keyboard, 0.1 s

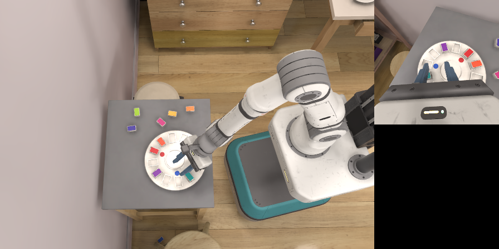R -28 1201 260, -56 77 -30, -49 -1 87, 40. Base. Camera 2072, 0 95 33, 100 0 0

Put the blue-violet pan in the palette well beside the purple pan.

> a18 w16 e2
